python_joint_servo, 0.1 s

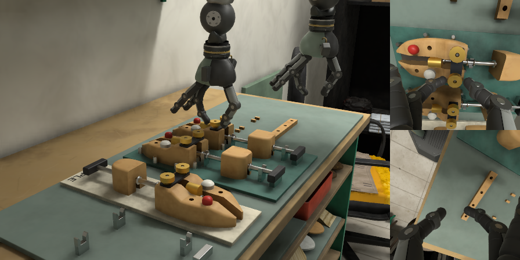R joints 112 61 -121 134 -74 0 129, 379 -283 1037, 0 0 -100, 85 52 0, 31, tips 0 -25 145, 23 102 130, 0 23 146, -23 103 129. L joints 92 -3 -106 70 -76 7 164, 540 -62 990, 0 0 -100, -100 1 0, 29, tips 0 24 145, 23 -98 133, 0 -22 147, -23 -103 129. Torso joints 852. Base. Camera 52 790 1320, 51 -79 -34, -84 -54 1
right.servo_j([1.958, 1.059, -2.113, 2.338, -1.297, -0.001, 2.252])
right.gripper.move(0.031)
right.move_thumb(0.000, -0.025, 0.145)
right.move_index(0.023, 0.102, 0.130)
right.move_middle(0.000, 0.023, 0.146)
right.move_ring(-0.023, 0.103, 0.129)
left.servo_j([1.599, -0.054, -1.847, 1.228, -1.319, 0.117, 2.856])
left.gripper.move(0.029)
left.move_thumb(0.000, 0.024, 0.145)
left.move_index(0.023, -0.098, 0.133)
left.move_middle(0.000, -0.022, 0.147)
left.move_ring(-0.023, -0.103, 0.129)
torso.move(0.852)
base.move(0.000, 0.000, 0.000)

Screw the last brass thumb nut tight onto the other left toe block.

right.move_middle(0.000, 0.024, 0.146)
left.servo_j([1.602, -0.054, -1.850, 1.233, -1.313, 0.118, 2.829])
left.gripper.move(0.009)
left.move_thumb(0.000, 0.020, 0.145)
left.move_index(0.023, -0.103, 0.128)
left.move_middle(0.000, -0.017, 0.147)
